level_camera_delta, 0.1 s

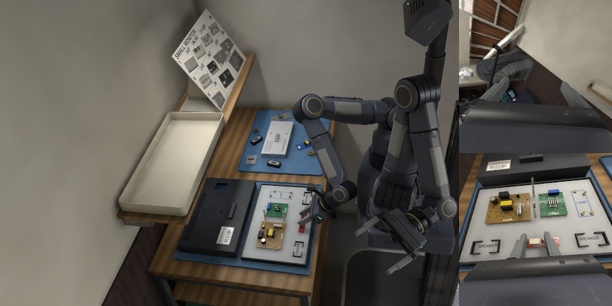R 46 1316 1110, -68 71 18, 25 0 97, 36. L 207 998 704, -87 8 -48, -47 -35 81, 110. Base. Camera 1370, -11 65 76, 98 17 0

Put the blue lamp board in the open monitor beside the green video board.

R508489530498496493503 L500500500500500500500 B500500500
